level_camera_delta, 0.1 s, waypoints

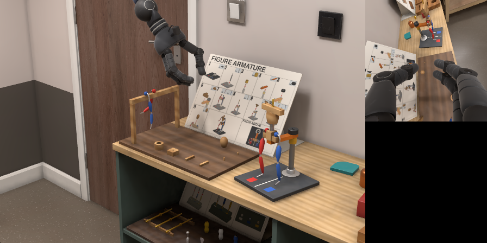R 31 534 1849, 58 76 -30, -74 35 -57, 35, tips 0 -29 176, 15 28 178, -15 28 178. Base. Camera 825, 0 35 94, 100 1 0

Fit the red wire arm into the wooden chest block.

R420500580499499505501t500500500i500500500m500500500 B500501500
